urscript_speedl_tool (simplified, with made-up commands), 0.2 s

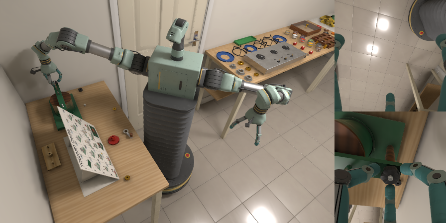R -672 931 1074, 0 100 0, -18 0 98, 37, tips 0 -26 146, 23 13 147, -23 13 146. L 475 826 661, 0 100 0, -97 0 23, 142, tips 0 82 147, 71 -41 147, -71 -41 147. Base. Camera 1113, 5 73 68, 100 -7 0

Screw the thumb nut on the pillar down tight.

right: speedl(in_tool([0.005, 0.002, 0.000, 0.00, 0.00, -0.99]), a=5)
right: rq_move(189)
right: set_thumb([0.000, 0.000, 0.000])
right: set_index([0.000, 0.000, 0.000])
right: set_middle([0.000, 0.000, 0.000])
left: speedl(in_tool([0.000, 0.000, 0.000, 0.00, 0.00, 0.00]), a=5)
left: rq_move(0)
left: set_thumb([0.000, 0.000, 0.000])
left: set_index([0.000, 0.000, 0.000])
left: set_middle([0.000, 0.000, 0.000])
set_base([0.000, 0.000, 0.00])
